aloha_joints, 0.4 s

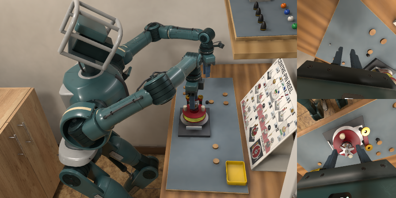R joints 119 -5 -110 79 -57 76 83, 420 94 138, 0 -1 -100, 16 99 -1, 58. L joints 96 63 -89 91 93 -95 49, 479 368 104, 0 -1 -100, 34 -94 1, 24. Torso joints 291. Base. Camera 452 -965 976, -17 78 -60, 99 13 -11
[1.667, 1.099, -1.559, 1.596, 1.629, -1.666, 0.848, 0.22, 2.072, -0.089, -1.926, 1.370, -0.987, 1.332, 1.450, 0.53, 0.291, 0.000, 0.000, 0.000]

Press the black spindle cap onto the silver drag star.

[1.663, 1.090, -1.557, 1.607, 1.629, -1.663, 0.868, 0.22, 2.144, 0.073, -1.901, 1.503, -0.972, 1.376, 1.427, 0.53, 0.291, 0.000, 0.000, 0.000]
